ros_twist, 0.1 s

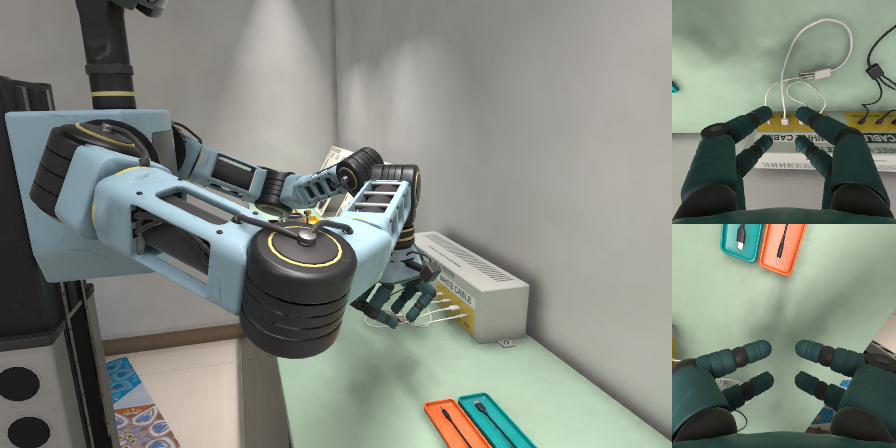R 452 -163 101, 0 0 -100, -95 -32 0, 20, tips 19 -18 109, 19 18 109, -19 18 109, -19 -18 109. L 536 -11 126, 41 -6 -91, 6 100 -3, 24, tips 19 20 131, 19 -20 131, -19 -21 131, -19 21 131. Base. Camera 230 -763 430, 21 95 -25, 97 -22 -3

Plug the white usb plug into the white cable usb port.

right_twist: {linear: {x: 0.000, y: 0.000, z: 0.000}, angular: {x: 0.00, y: 0.00, z: 0.00}}
right_gripper: {position: 0.020}
right_thumb: {thumb_x: 0.000, thumb_y: 0.000, thumb_z: 0.000}
right_index: {index_x: 0.000, index_y: 0.000, index_z: 0.000}
right_middle: {middle_x: 0.000, middle_y: 0.000, middle_z: 0.000}
right_ring: {ring_x: 0.000, ring_y: 0.000, ring_z: 0.000}
left_twist: {linear: {x: -0.006, y: -0.001, z: 0.005}, angular: {x: 0.00, y: 0.00, z: 0.00}}
left_gripper: {position: 0.024}
left_thumb: {thumb_x: 0.000, thumb_y: 0.000, thumb_z: 0.000}
left_index: {index_x: 0.000, index_y: 0.000, index_z: 0.000}
left_middle: {middle_x: 0.000, middle_y: 0.000, middle_z: 0.000}
left_ring: {ring_x: 0.000, ring_y: 0.000, ring_z: 0.000}
cmd_vel: {linear: {x: 0.000, y: 0.000}, angular: {z: 0.00}}
